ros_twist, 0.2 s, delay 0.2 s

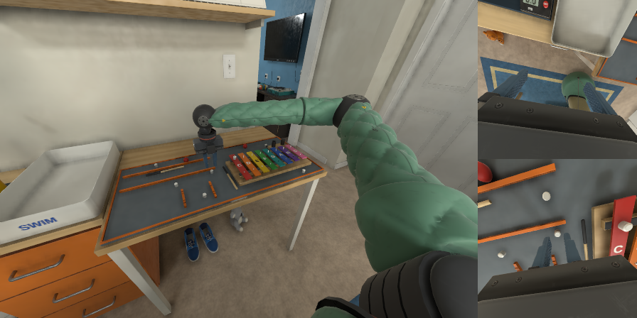R 701 -149 818, 0 0 -100, 0 -100 0, 26. L 590 485 1070, 0 0 -100, 0 -100 0, 110. Base. Head -24 34. Camera 141 -33 1223, 76 -34 -56, -40 -92 0

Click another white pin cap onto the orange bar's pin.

right_twist: {linear: {x: -0.001, y: 0.001, z: -0.051}, angular: {x: 0.00, y: 0.00, z: 0.00}}
right_gripper: {position: 0.026}
left_twist: {linear: {x: 0.000, y: 0.000, z: 0.000}, angular: {x: 0.00, y: 0.00, z: 0.00}}
left_gripper: {position: 0.110}
cmd_vel: {linear: {x: 0.000, y: 0.000}, angular: {z: 0.00}}
head: {pan: 0.00, tilt: 0.00}
